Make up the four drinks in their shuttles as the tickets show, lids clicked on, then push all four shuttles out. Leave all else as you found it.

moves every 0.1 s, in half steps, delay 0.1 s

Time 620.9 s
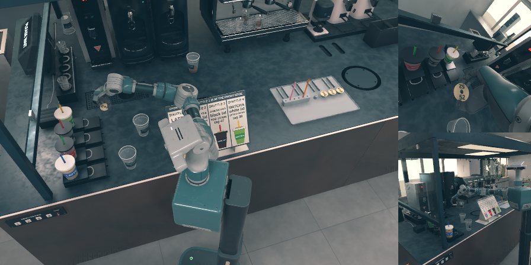C550 R372782524498600502419497559042t514517625i524575626m507574626r490541560l478540555e479754516

B520531542
B517526535
B513520527
B509513518
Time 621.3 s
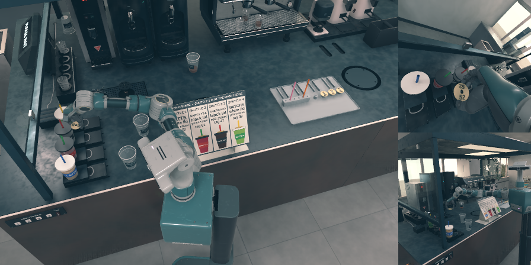C550 R346782496498600501413497548042t514517625i524575626m507574626r490541560l478540555e452754499

B505506509
Rt501505499
hold
hold
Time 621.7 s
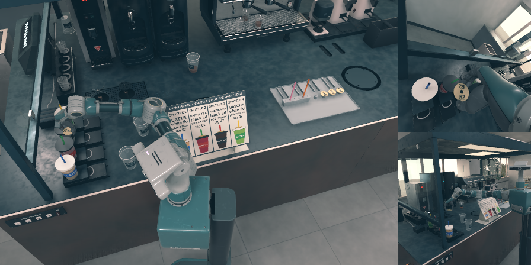C550 R342782491498600501411497546042t514517624i524575626m507574626r490541560l478540555e445754495

hold
hold
R500516489
R498534487
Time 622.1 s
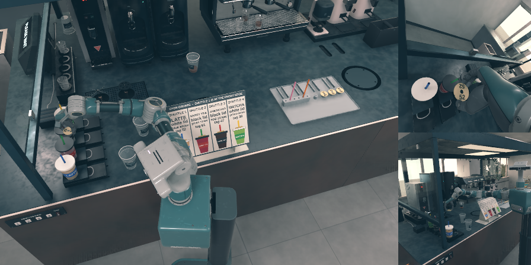C550 R341783490498600501411497546042t515517624i524575626m507574626r490541560l478540555e444755494

R496546482500498500500
R493548477
R495542479
R497530484
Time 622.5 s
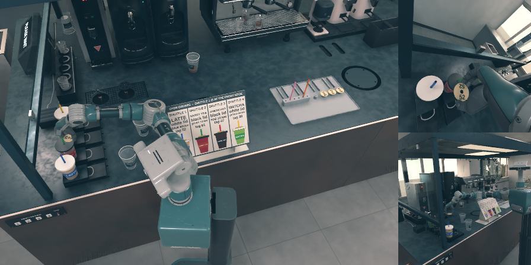C550 R340794486498600501411498545042t515517624i524575626m507574626r490541560l478540555e443758494

R500520489
R501512492
R502506494
R501502496
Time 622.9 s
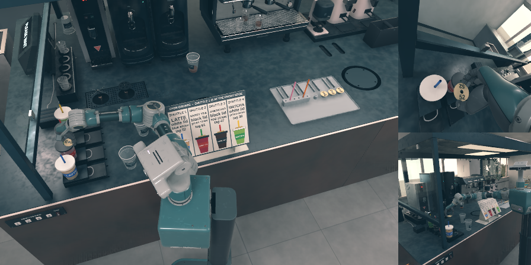C550 R339797484498600501411497545042t515517624i524575626m507574626r490541560l478540555e443759493

hold
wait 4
R504498499
hold
hold
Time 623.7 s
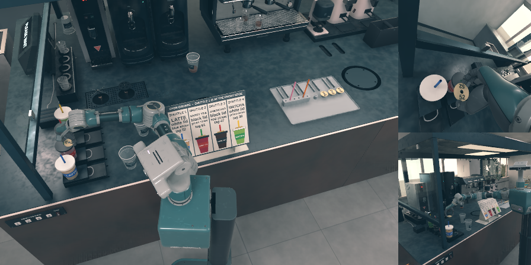C550 R339797485498600501411497545042t515517624i524575626m507574626r490541560l478540555e443759493

R503498499
hold
R499498496501500498500
R490502480
R477504462
R468508453
